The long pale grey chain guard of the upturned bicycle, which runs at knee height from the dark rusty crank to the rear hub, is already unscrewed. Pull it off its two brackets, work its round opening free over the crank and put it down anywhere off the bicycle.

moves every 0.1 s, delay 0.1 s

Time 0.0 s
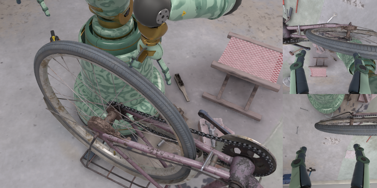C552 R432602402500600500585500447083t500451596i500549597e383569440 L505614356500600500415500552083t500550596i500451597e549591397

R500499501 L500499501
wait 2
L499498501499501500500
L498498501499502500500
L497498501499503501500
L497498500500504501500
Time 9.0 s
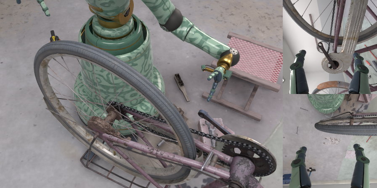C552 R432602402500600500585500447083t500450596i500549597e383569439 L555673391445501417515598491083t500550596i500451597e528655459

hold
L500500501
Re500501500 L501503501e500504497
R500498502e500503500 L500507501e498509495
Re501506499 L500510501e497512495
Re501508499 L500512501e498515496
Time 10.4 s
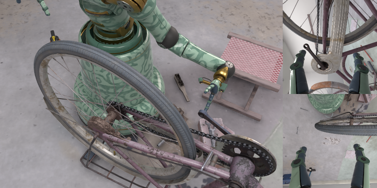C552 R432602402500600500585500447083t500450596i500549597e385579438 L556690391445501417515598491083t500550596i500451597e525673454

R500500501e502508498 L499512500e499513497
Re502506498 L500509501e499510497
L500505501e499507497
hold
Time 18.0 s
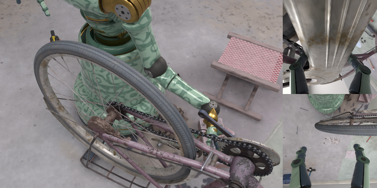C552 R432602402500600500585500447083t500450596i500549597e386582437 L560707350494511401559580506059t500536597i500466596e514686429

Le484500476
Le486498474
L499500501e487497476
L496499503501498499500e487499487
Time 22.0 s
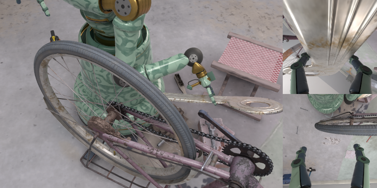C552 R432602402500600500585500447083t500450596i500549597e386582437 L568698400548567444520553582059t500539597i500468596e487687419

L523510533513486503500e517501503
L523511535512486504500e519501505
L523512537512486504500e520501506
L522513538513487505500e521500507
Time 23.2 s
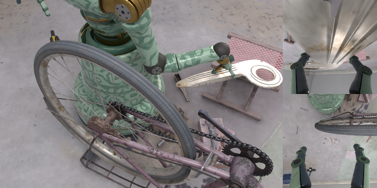C552 R432602402500600500585500447083t500450596i500549597e386582437 L595718453543588521458499591059t500538597i500468596e515686436

L500514547504490501500e510495513
L498514543504492500500e507495512
L497514540503493500500e507495511
L497516535502494500500
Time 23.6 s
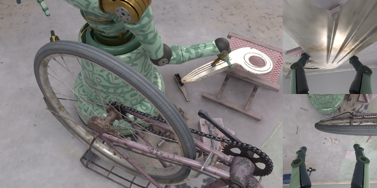C552 R432602402500600500585500447083t500450596i500549597e386582437 L596725474537587534444491582059t500538597i500468596e520684444

L497518530502495499500e505494518
L498520525501497499500e505492523
L499521521500498500500e507490522
L500519515e511489517
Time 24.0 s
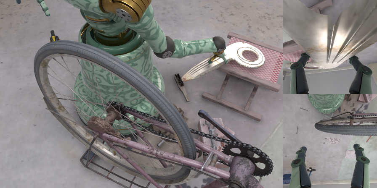C552 R432602402500600500585500447083t500450596i500549597e386582437 L595734487534585539438489578059t500538597i500468596e523680452

L501517511e512489512
L501512507500500499500e510491507
L500507504e506494504
Le502498502
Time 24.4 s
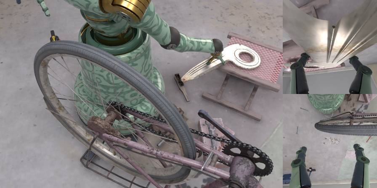C552 R432602402500600500585500447083t500450596i500549597e386582437 L596741493534585540437490577059t500538597i500468596e528675457

hold
hold
hold
hold
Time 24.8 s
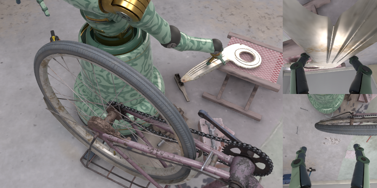C552 R432602402500600500585500447083t500450596i500549597e386582437 L596741493535585539437491577059t500538597i500468596e529675458

L499503502e502496507
Le502494511
Le502494511
Le502494510
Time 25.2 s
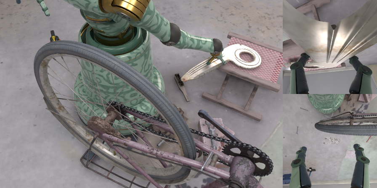C552 R432602402500600500585500447083t500450596i500549597e386582437 L596741493535585539437491577059t500538597i500469596e529673461

Le504494510
Le504494509
Le505493507
Lt500468495i500538493e507493506
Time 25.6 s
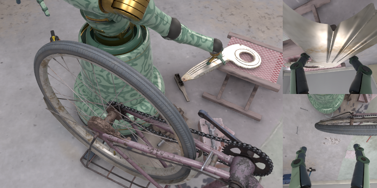C552 R432602402500600500585500447083t500450596i500549597e386582437 L596741493535585539437491577059t500538597i500468596e529671466

L499502500t500484500i500519500
L499499500t500501500i500501501e502496506
L499493497t500502500i500499501e496495511
L499485493t500503500i500497500e489496516
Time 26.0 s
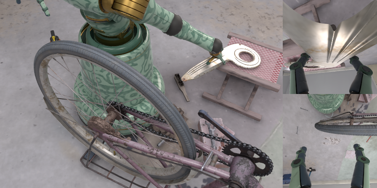C552 R432602402500600500585500447083t500450596i500549597e386582437 L596741493535585539437490577062t500540596i500467596e531668469

L498475486t500507500i500489500
L497467478500502500500t500509500i500483499
L499466472500505500500i500484499
L503470466500507500500t500502500i500494500
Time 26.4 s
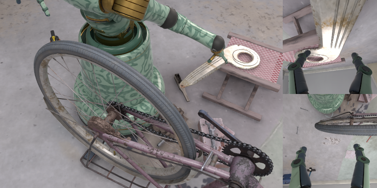C552 R432602402500600500585500447083t500450596i500549597e386582437 L595731487535585539438490578081t500548596i500456597e525665477

L504477468500507500500t500499500
L504484475500506500500i500504501
L503491484
Li500501500
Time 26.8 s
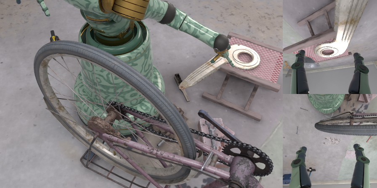C552 R432602402500600500585500447083t500450596i500549597e386582437 L596720474539585536446489583083t500550596i500450597e524663479

hold
hold
hold
hold
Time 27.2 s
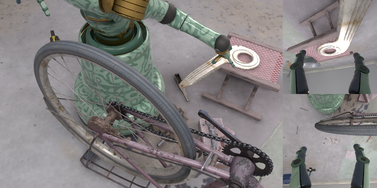C552 R432602402500600500585500447083t500450596i500549597e386582437 L596720472539585536447489584083t500550596i500451597e525663479

hold
hold
hold
hold
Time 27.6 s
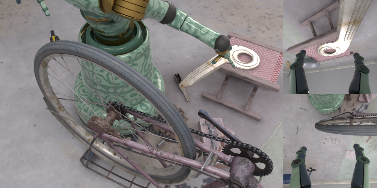C552 R432602402500600500585500447083t500450596i500549597e386582437 L596720472539585536447489584083t500550596i500451597e525663479

L500500500
hold
hold
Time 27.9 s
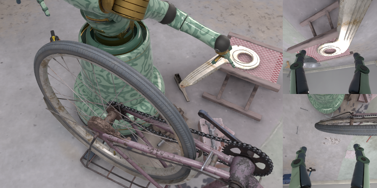C552 R432602402500600500585500447083t500450596i500549597e386582437 L596720472539585536447489584083t500550596i500451597e525663479

L500500501
done
